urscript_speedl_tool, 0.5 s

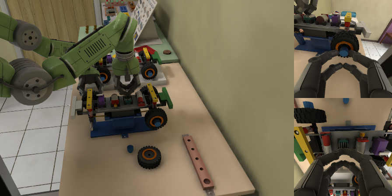R -75 506 761, -1 99 16, -99 2 -17, 0, tips 18 -3 144, 18 5 145, -18 5 145, -18 -4 145. L -229 593 834, 23 40 -89, -96 -4 -27, 22, tips 19 20 147, 18 -18 147, -18 -7 143, -18 8 143. Base. Camera 670, 0 58 81, 100 0 0

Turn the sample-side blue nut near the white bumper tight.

speedl(in_tool([0.000, 0.000, 0.000, 0.00, 0.00, 0.00]), a=5) # right
rq_move(255) # right
set_thumb([0.000, 0.000, 0.000]) # right
set_index([0.000, 0.000, 0.000]) # right
set_middle([0.000, 0.000, 0.000]) # right
set_ring([0.000, 0.000, 0.000]) # right
speedl(in_tool([0.001, 0.006, -0.001, -0.08, -0.01, -0.36]), a=5) # left
rq_move(253) # left
set_thumb([0.000, -0.071, -0.039]) # left
set_index([0.000, 0.095, -0.063]) # left
set_middle([0.000, 0.076, -0.053]) # left
set_ring([0.000, -0.076, -0.053]) # left
set_base([0.000, 0.000, 0.000])
